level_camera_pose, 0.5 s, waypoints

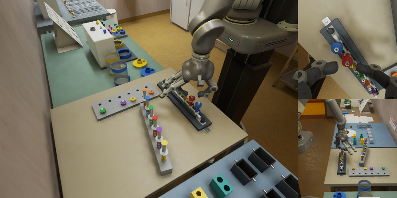R 163 494 514, 0 100 0, -99 0 16, 36, tips 0 -31 157, 30 124 157, 0 28 160, -30 124 157. Base. Camera 599, -3 70 71, 100 4 0
R541623379500600500401500516036t500500500i500500500m500500500r500500500 B500500500

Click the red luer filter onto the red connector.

R541624378500600500401500516022t500507499i500499501m500490498r500499501
